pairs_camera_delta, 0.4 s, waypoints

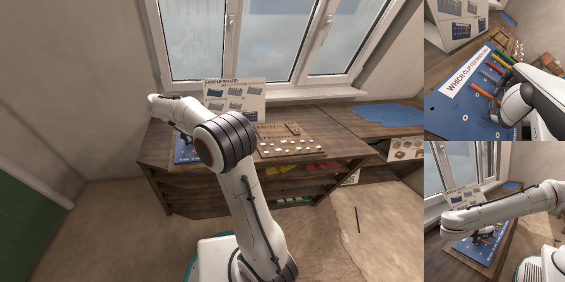R -89 21 778, 1 74 67, 99 -9 9, 0, tips 25 51 155, 26 80 157, 9 63 89, -14 60 80, -31 60 72. Base. Head -7 42. Camera 578, 0 -74 -67

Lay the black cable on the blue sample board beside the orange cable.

grip=+7 thumb thumb_x=+0 thumb_y=-5 thumb_z=+0 index index_x=-1 index_y=+7 index_z=+0 middle middle_x=+0 middle_y=-1 middle_z=+13 ring ring_x=+0 ring_y=-1 ring_z=+5 little little_x=+1 little_y=-2 little_z=+5 | base forward=+0 left=+0 turn_left=+0.0 | head pan=+0.0 tilt=-0.1
